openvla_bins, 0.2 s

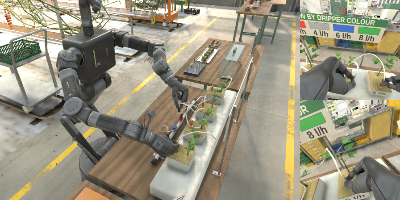R 121 204 1019, 62 20 76, 60 49 -63, 0, tips 15 37 125, 17 50 125, 7 45 65, -10 42 57, -22 41 52. L 147 27 1110, -6 99 -10, -100 -5 8, 0, tips 15 -36 125, 17 -53 126, 6 -44 68, -10 -41 61, -22 -40 55. Base. Camera 917, -1 -83 -56

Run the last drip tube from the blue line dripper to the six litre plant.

128 128 128 128 128 128 13 127 116 130 126 142 130 128 128 131 128 127 131 128 127 131 128 123 145 126 122 125 0 128 128 128 128 128 128 128 128 128 128 128 128 128 128 128 128 128 128
